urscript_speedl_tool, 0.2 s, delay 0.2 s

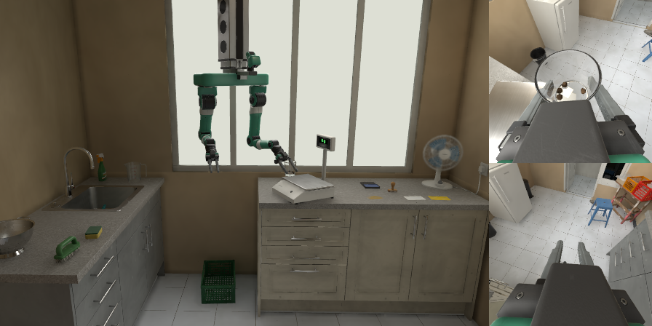R -182 555 2083, 19 55 -82, -97 0 -23, 30. L 305 596 2229, 44 60 -67, -84 0 -54, 74. Base. Camera 1729, 0 24 97, 100 0 0

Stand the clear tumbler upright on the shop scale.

speedl(in_tool([0.000, 0.000, 0.000, 0.00, 0.00, 0.00]), a=5) # right
rq_move(160) # right
speedl(in_tool([0.000, 0.000, 0.000, 0.00, 0.00, 0.00]), a=5) # left
rq_move(51) # left
set_base([-0.016, 0.074, 0.18])
